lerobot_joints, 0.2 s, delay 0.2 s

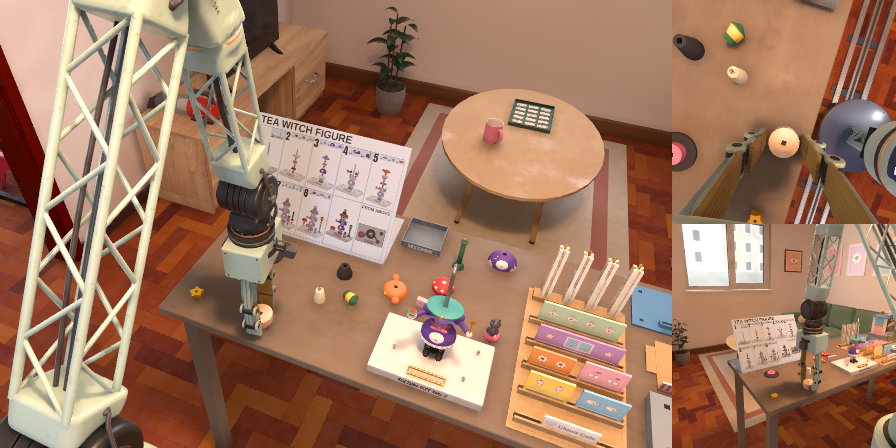R joints 0 28 141 0 10 82, 505 -4 38, 0 0 -100, -99 -14 0, 67. Torso joints 13. Camera -125 -415 956, 70 27 -66, 38 -92 3
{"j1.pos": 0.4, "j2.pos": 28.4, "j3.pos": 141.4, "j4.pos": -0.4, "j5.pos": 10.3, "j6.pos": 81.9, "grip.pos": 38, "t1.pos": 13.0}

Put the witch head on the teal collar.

{"j1.pos": 0.4, "j2.pos": 28.2, "j3.pos": 141.4, "j4.pos": -0.4, "j5.pos": 10.5, "j6.pos": 81.9, "grip.pos": 28, "t1.pos": 13.0}
